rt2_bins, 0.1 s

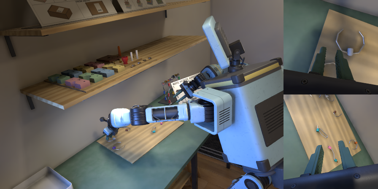R 471 101 264, 50 60 -62, 79 -3 61, 32. L 644 575 73, 47 16 -87, 34 -94 1, 21. Base. Camera -595 952 916, 80 -44 -40, -52 -85 -12

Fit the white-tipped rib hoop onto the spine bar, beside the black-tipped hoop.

0 128 128 128 128 128 128 181 128 128 128 128 128 128 207 128 132 126
